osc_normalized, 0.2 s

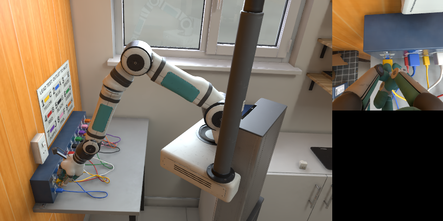R 570 382 101, 48 37 -80, -20 -84 -51, 17, tips 0 24 108, -23 9 81, 12 13 145, 4 -7 129, -16 -6 145. Base. Camera -285 824 944, 51 -71 -48, -80 -60 5

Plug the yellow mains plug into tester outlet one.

[0.001, 0.003, 0.001, 0.000, 0.000, 0.000, 0.81, 0.000, 0.000, 0.000, 0.000, 0.000, 0.000, 0.000, 0.000, 0.000, 0.000, 0.000, 0.000, 0.000, 0.000, 0.000, 0.000, 0.000, 0.000]
